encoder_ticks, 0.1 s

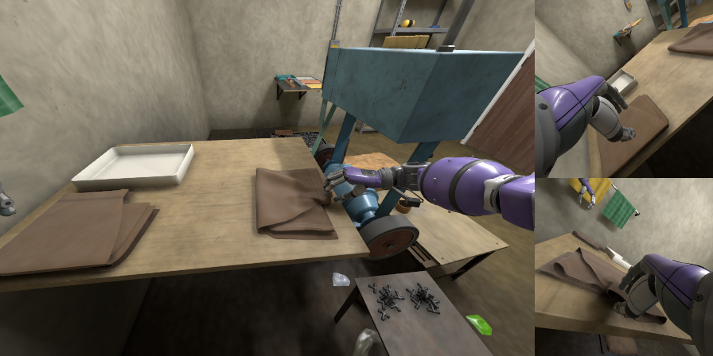R joints 118 43 -119 48 10 69 68, 621 -208 35, 14 57 -81, 19 79 58, 26, tips 15 26 124, 22 67 125, 4 67 125, -13 66 122. L joints 122 119 -69 128 100 -58 4, 366 422 209, 16 -2 -99, -98 13 -16, 40, tips 15 -19 125, 21 -74 125, 4 -74 125, -12 -75 122. Torso joints 327. Base. Head 0 37. Camera 200 0 421, 80 0 -60, 0 -100 0
3385,2534,697,2598,2165,2830,2817,26,15,26,124,22,67,125,4,67,125,-13,66,122,3433,3401,1259,3506,3182,1384,2095,40,15,-19,125,21,-74,125,4,-74,125,-12,-75,122,327,0,0,2048,2049,2471

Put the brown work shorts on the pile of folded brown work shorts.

3388,2535,698,2605,2164,2825,2818,25,15,27,124,21,66,125,4,67,126,-13,67,122,3433,3401,1259,3506,3182,1384,2095,40,15,-19,125,21,-74,125,4,-74,125,-12,-75,122,327,0,0,2048,2049,2471
